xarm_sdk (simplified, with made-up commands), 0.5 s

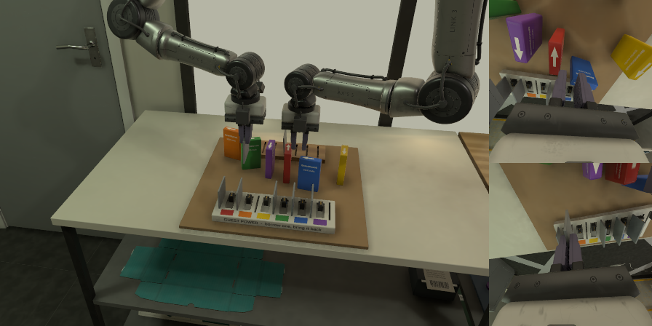R 137 -123 184, 0 0 -100, -42 91 0, 3. L 23 -28 142, 0 0 -100, -42 91 0, 17. Base. Camera 887 405 692, -69 -49 -54, -57 82 -1
right.set_servo_cartesian([136.8, -122.7, 184.4, -179.9, -0.3, -155.2])
right.set_gripper_position(25)
left.set_servo_cartesian([23.4, -27.6, 141.5, 179.8, -0.2, -154.9])
left.set_gripper_position(152)
base.move(0.0, 0.0, 0.0)

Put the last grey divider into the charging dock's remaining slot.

right.set_servo_cartesian([195.0, -51.3, 110.4, -180.0, -0.1, -155.2])
right.set_gripper_position(3)
left.set_servo_cartesian([-80.7, -112.8, 120.5, 180.1, 0.1, -155.0])
base.move(0.0, 0.1, 0.0)
